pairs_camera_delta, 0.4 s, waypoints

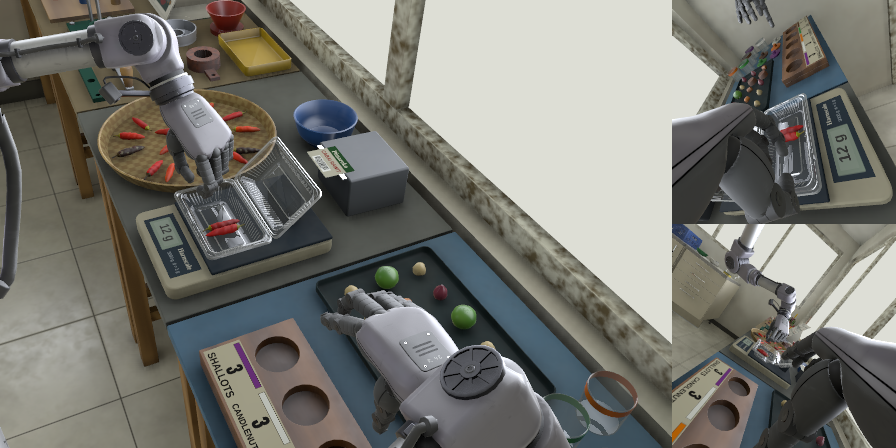R 23 148 668, -29 35 89, -37 -90 23, 96, tips 15 -12 123, 26 105 124, 5 106 125, -16 106 122, -40 102 103. L -210 -55 996, -7 75 65, -74 -47 47, 10, tips 16 -29 108, 22 -64 110, 5 -43 74, -11 -40 65, -27 -38 59. Base. Camera 1432, 6 -76 -65

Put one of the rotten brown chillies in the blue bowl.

R: position x=+0 y=+0 z=+1 | L: position x=-113 y=-81 z=+94 rotation rx=-0.1 ry=-5.6 rz=-4.7 grip=-1 thumb thumb_x=+0 thumb_y=+0 thumb_z=+0 index index_x=+0 index_y=+1 index_z=+0 middle middle_x=+0 middle_y=+0 middle_z=+0 ring ring_x=+0 ring_y=+0 ring_z=+1 little little_x=+0 little_y=+0 little_z=+0 | base forward=+0 left=+0 turn_left=+0.0
